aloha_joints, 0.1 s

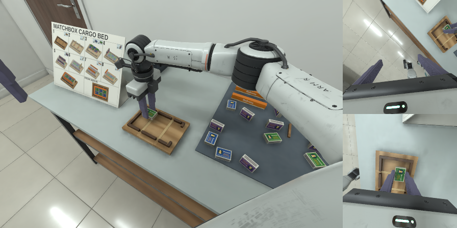R joints 83 16 -90 61 -95 85 8, 576 -107 59, 0 0 -100, 61 -79 0, 36. L joints 123 40 -106 84 -65 98 -137, 492 239 307, 0 0 -100, 0 -100 0, 128. Torso joints 377. Base. Head -22 48. Camera 143 -29 524, 62 -25 -74, -37 -93 0
[2.154, 0.698, -1.858, 1.474, -1.142, 1.714, -2.398, 1.00, 1.446, 0.275, -1.563, 1.062, -1.661, 1.488, 0.136, 0.28, 0.377, 0.000, 0.000, 0.000, -0.384, 0.839]

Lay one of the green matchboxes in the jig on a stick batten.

[2.154, 0.698, -1.858, 1.474, -1.143, 1.714, -2.398, 1.00, 1.434, 0.265, -1.568, 1.045, -1.667, 1.474, 0.132, 0.26, 0.377, 0.000, 0.000, 0.000, -0.386, 0.840]
